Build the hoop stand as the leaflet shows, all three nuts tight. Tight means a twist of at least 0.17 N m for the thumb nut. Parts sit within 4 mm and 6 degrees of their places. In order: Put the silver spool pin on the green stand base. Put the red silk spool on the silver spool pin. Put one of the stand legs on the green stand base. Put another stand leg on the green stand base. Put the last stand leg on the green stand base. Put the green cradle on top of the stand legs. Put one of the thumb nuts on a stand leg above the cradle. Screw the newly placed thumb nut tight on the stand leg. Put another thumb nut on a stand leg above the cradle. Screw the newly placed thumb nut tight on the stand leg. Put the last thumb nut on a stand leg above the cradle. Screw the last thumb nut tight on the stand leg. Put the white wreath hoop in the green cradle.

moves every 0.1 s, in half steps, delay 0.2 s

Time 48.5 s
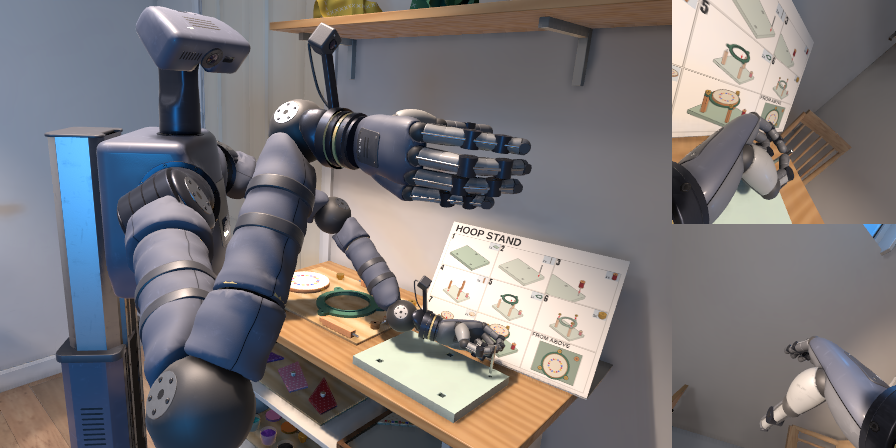C516 R538513370600500496496507400096t515488623i521606624m504606625r487607622l472604602e472573349 L589633485546518413412499453000t517464606i519447607m507455565r490458558l479459553e502582562

L500510500
L500510500
L501510502t499496499i500503499
L498508501
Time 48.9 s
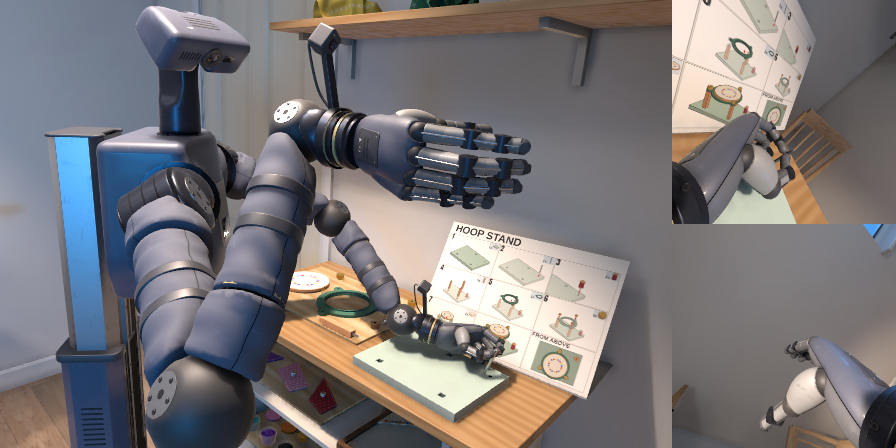C516 R538513370600500496496507400096t515488623i521606624m504606625r487607622l472604602e472573349 L589636485546517413412499453000t519464606i520448607m507455564r490458558l478459552e501584561

L498504501
hold
hold
hold
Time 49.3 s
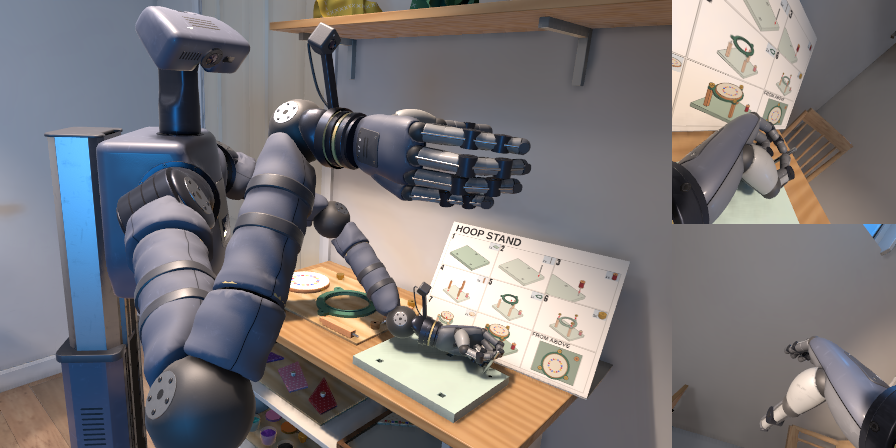C516 R538513370600500496496507400096t515488623i521606624m504606625r487607622l472604602e472573349 L589636485546518413412500453000t518464607i519448608m507455564r490458558l479459552e501584561

Le491514504
Le483524507
hold
L501498502e492512506
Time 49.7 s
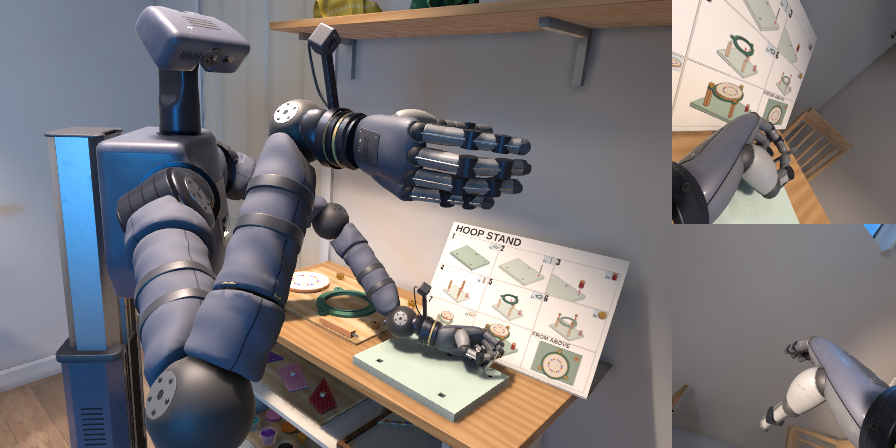C516 R538513370600500496496507400096t515488623i521606624m504606625r487607622l472604602e472573349 L589636485546518413412499453000t518464607i519448608m507455564r490458558l479459552e499587561

L498492501e495504509
L494484500501506502500t500498498i500502498m500500501
L487476501506514504500m500500502r499500501l500501501
L476476506511526511500
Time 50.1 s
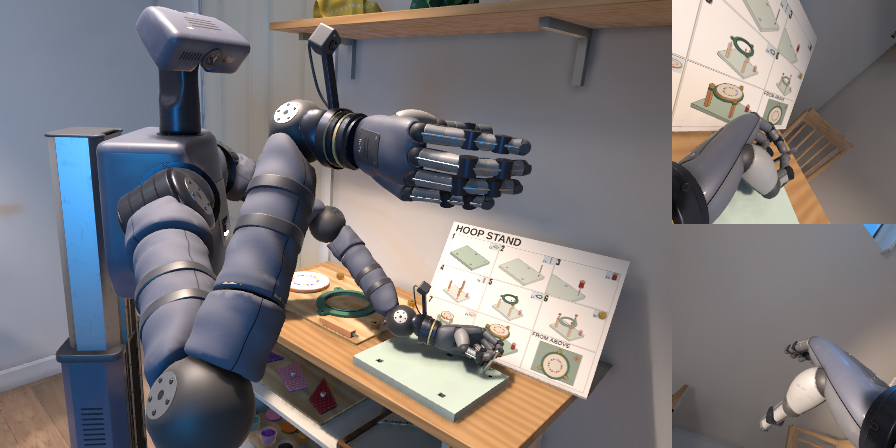C516 R538513370600500496496507400096t515488623i521606624m504606625r487607622l472604602e472573349 L589635485544518412411499455000t518464607i519448608m507455564r490458558l478459552e499587563

L467476505516534513500r500500501
L463478505521540515500t500497499
L462482503525542518500i501503498
L468488502532538519500i501504498m500500499r500500499l501500499
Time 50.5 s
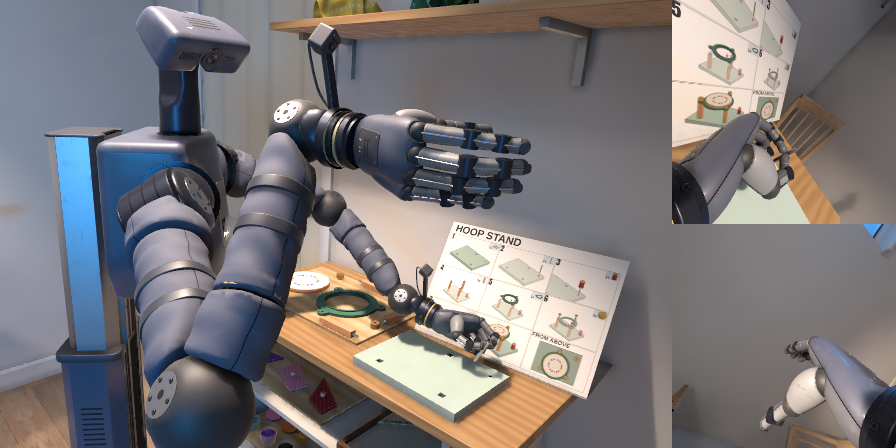C516 R538513370600500496496507400096t515488623i521606624m504606625r487607622l472604602e472573349 L581631486521532408403495477000t518464606i519448607m507455566r490458559l478460553e499577573

L476490504536536518500
L477490501537532517500t500496499l500499499
L477496501542528517500
L482496499545524514500
